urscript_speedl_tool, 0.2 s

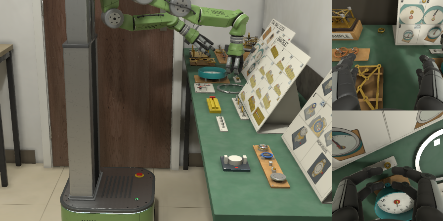R 330 553 2127, 0 100 0, -38 -1 -92, 16, tips 18 -16 131, 18 16 131, -18 16 131, -18 -16 131. L 239 492 2398, 82 57 -4, -4 0 -100, 126, tips 18 79 144, 18 -79 144, -18 -79 144, -18 79 144. Base. Camera 587, 1 33 94, 100 -2 0

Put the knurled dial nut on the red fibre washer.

speedl(in_tool([0.002, 0.000, 0.034, 0.00, 0.00, 0.00]), a=5) # right
rq_move(222) # right
set_thumb([0.000, 0.000, 0.000]) # right
set_index([0.000, 0.000, 0.000]) # right
set_middle([0.000, 0.000, 0.000]) # right
set_ring([0.000, 0.000, 0.000]) # right
speedl(in_tool([0.000, 0.000, 0.000, 0.00, 0.00, 0.00]), a=5) # left
rq_move(0) # left
set_thumb([0.000, 0.000, 0.000]) # left
set_index([0.000, 0.000, 0.000]) # left
set_middle([0.000, 0.000, 0.000]) # left
set_ring([0.000, 0.000, 0.000]) # left
set_base([0.000, 0.000, 0.00])
